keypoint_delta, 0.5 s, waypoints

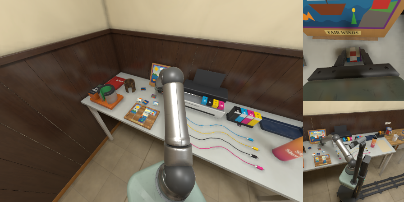R 106 656 792, 19 82 54, 94 0 -33, 47. Base. Head -21 45. Camera 678, 0 71 71, 100 0 0

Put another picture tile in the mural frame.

R473449427512499498494499502 B500500500
